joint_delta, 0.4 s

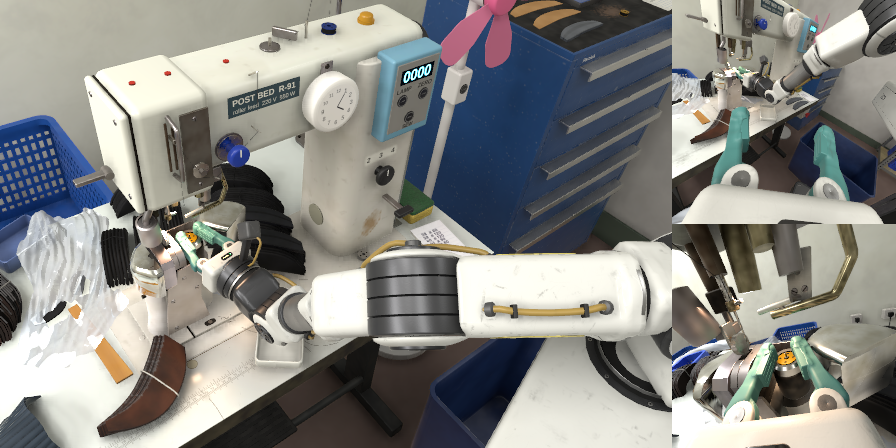R joints -43 86 -35 80 48 -60 -167, 661 -78 160, 99 -10 10, -10 -99 0, 16. L joints 113 86 62 129 1 50 60, 340 208 245, 40 -91 -7, -92 -40 -3, 72. Torso joints 692. Camera 157 343 800, 38 -62 -68, -81 -58 8

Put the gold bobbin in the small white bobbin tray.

R521535480426517537485500 L498500502499501500502500 T499
